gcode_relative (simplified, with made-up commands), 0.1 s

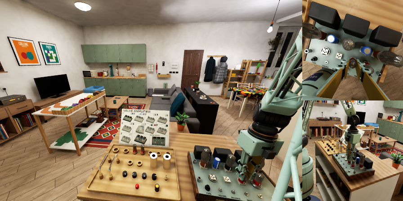R 302 -380 1006, 0 0 -100, -26 -97 0, 25. Base. Head -17 20. Camera 69 184 1545, 90 -27 -34, -29 -96 0

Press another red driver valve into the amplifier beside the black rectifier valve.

G91 G1 X0.0 Y0.0 Z0.5 A0.0 B0.0 C0.0 S40.6
